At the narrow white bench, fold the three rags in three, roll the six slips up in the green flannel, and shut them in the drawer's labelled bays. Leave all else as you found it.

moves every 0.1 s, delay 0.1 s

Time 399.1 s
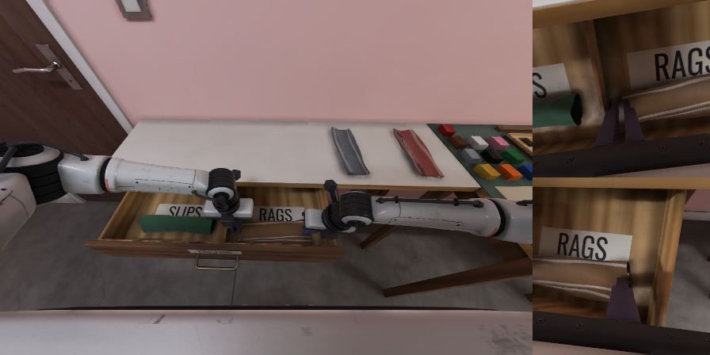C552 R534649307480596518598521498000e616561274 L475649309500600500600500497011e407553294 E500552

hold
R501491499 L501489500500500500524
R502479500 L502477500
R504471503499494498500 L502472501
R507469504499488496500 L501473502
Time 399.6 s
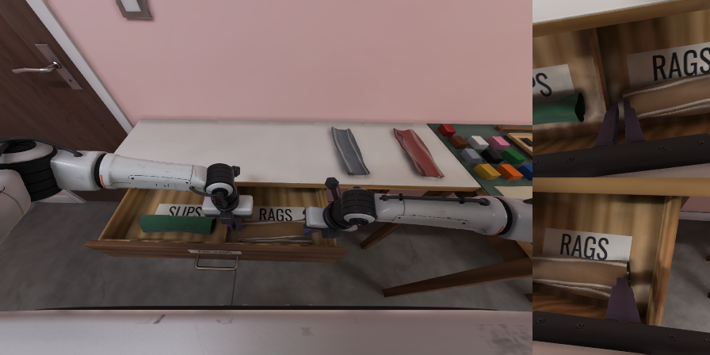C552 R535643307480596518598520499000e617557274 L475643309500600500600500497012e406549294 E500552

R508469505499486495500 L501474503
R508470505499486494500 L501473503
R508470505499487494500e500480507 L501473503
R509470505499487495500e499479506 L501473503
R509470505499486495500 L501473503
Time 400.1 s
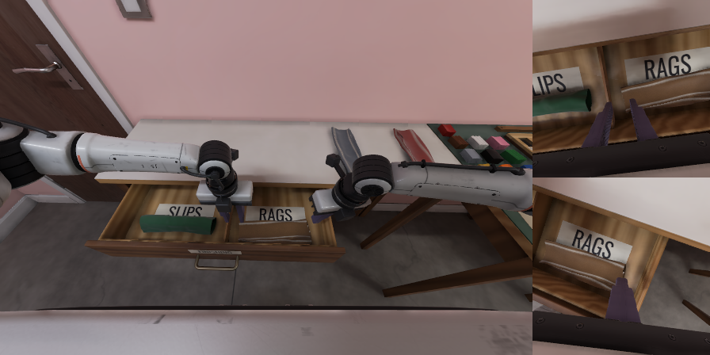C552 R539626310486598512597511524000e618546277 L476628311500600500600500497035e404542295 E500552

R509470505499486495500 L501474503
R509469506499487495500 L501474503
R508472505499488495500 L501475503
R504483503499492496500 L501485502
L500496501
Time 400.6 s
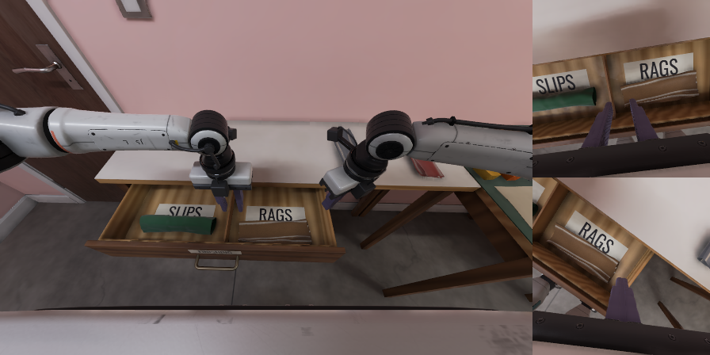C552 R544611312492599508589503545000e618539278 L476615312500600500600500497035e404536295 E500552

hold
L500500500
R502500501500499500500 L499499500
R509498508499493499500 L494496504
R517495516499486498500 L489492508
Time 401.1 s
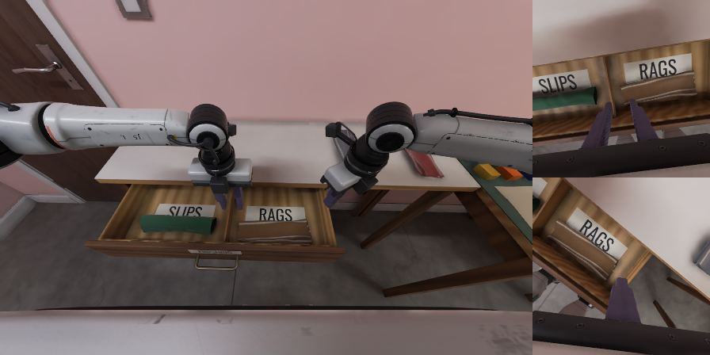C552 R545610313494600507587502550000e618538278 L476613312500600500600500497035e403535294 E500552

R520494519499483498500 L486490509
R520494520498483497500 L486490508
R520495520498483497500 L486491508
R520495519499483497500 L486491509
R521494519499483497500 L486490509
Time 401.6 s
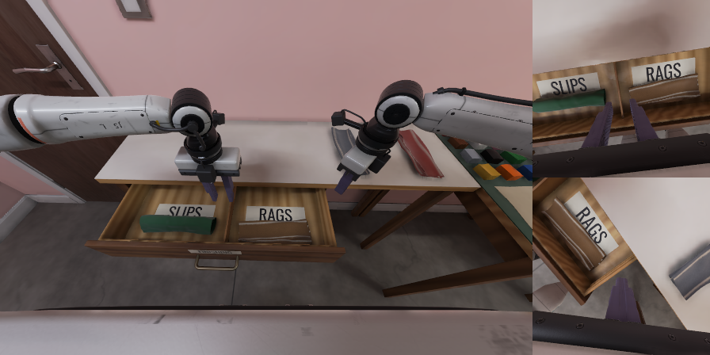C552 R555607323497600502569501572000e618536278 L469608317500600500600500497035e399533292 E500552

R520495519499483497500e497493504 L486490509
R518499520499483498500 L487494513500498500500
R517503522500483499500 L489498516500496500500
R517506522500483500500 L489499517500495501500
R517506522501483500500 L489499517500495501500
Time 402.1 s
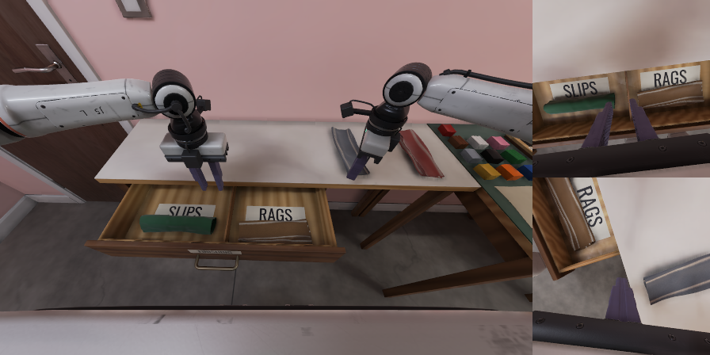C552 R566606335500600499540501592000e617535280 L461604324500600500600500501035e395531289 E500552

R517506522501483500500 L490498517501496500500
R517506522501483499500 L489499517501496500500
R517505523501483499500 L489499517500495500500
R515505521501484500500 L490499516500496500500
R510503513500490500500 L494499510500498500500
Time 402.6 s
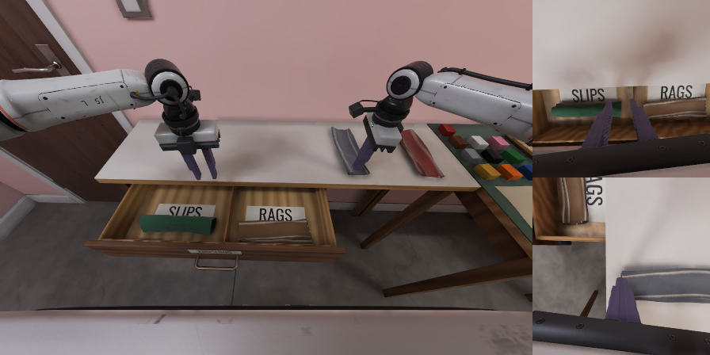C552 R576609347500600500509500600000e613537283 L455603334500600500599500510035e395531289 E500552

hold
hold
R500500500501500500500
R500500500
hold
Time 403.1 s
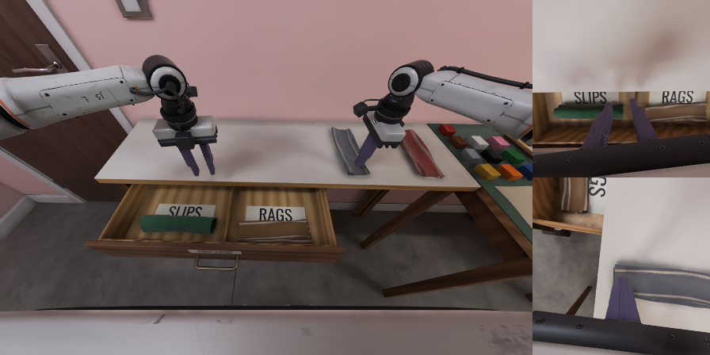C552 R577609349500600500503500600000e613537284 L454603335500600500599500511035e395532289 E500552

R500501500
R501505501
R502510502
R502513502
R502513502
